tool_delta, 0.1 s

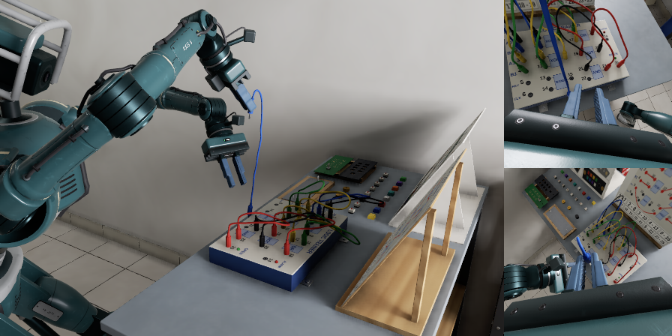R -8 244 1043, 49 82 28, 49 0 -87, 11. L -37 454 1090, 33 76 -56, -87 1 -50, 22. Base. Camera 600, 0 36 93, 100 0 0

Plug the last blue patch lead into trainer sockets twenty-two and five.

R502500498500500500489 L500500500 B500500500
